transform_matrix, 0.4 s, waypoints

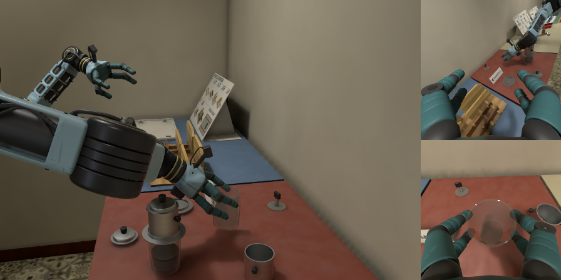R 570 -205 102, 75 -26 -61, -34 -94 0, 61, tips 19 -38 131, 19 39 131, -19 39 131, -19 -37 131. L 455 249 334, 45 -84 -30, -88 -35 -32, 88, tips 19 52 131, 19 -52 131, -19 -52 131, -19 52 131. Base. Camera 192 -820 498, 46 83 -32, 88 -48 0
right matrix: 0.575 -0.337 0.745 0.570 -0.210 -0.942 -0.264 -0.205 0.791 -0.005 -0.612 0.102; gripper: 0.061; thumb: 0.019 -0.038 0.131; index: 0.019 0.039 0.131; middle: -0.019 0.039 0.131; ring: -0.019 -0.037 0.131
left matrix: -0.158 -0.880 0.448 0.455 -0.409 -0.354 -0.841 0.249 0.899 -0.316 -0.304 0.334; gripper: 0.088; thumb: 0.019 0.052 0.131; index: 0.019 -0.052 0.131; middle: -0.019 -0.052 0.131; ring: -0.019 0.052 0.131
base: 0.000 0.000 0.000

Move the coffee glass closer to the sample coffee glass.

right matrix: 0.531 -0.495 0.687 0.520 -0.306 -0.869 -0.389 -0.166 0.790 -0.004 -0.613 0.074; gripper: 0.046; thumb: 0.019 -0.027 0.129; index: 0.019 0.022 0.129; middle: -0.019 0.021 0.128; ring: -0.019 -0.020 0.128
left matrix: -0.159 -0.880 0.448 0.455 -0.410 -0.354 -0.841 0.250 0.898 -0.317 -0.304 0.334; thumb: 0.019 0.053 0.131
